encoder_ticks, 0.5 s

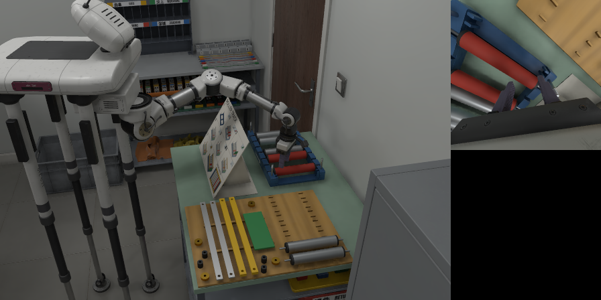R joints -46 105 111 77 -110 -77 -1, 823 114 99, -6 3 -100, -42 -91 0, 48. Torso joints 675. Base. Camera 705 -1463 1169, -7 84 -54, 100 7 -2
1525,3238,3313,2929,800,1170,2036,48,675,0,0,2048

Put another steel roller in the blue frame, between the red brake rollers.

1686,3221,3292,2909,855,1119,2354,48,674,0,0,2048
